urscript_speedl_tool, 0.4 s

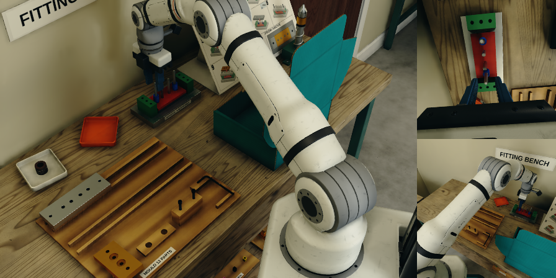R -153 954 1200, 0 100 0, 73 0 -68, 34. Base. Camera 1913, 0 70 71, 100 0 0

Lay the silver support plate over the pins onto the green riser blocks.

speedl(in_tool([-0.179, 0.057, -0.081, 0.00, 0.00, 0.00]), a=5)
rq_move(89)
set_base([0.000, 0.000, 0.000])
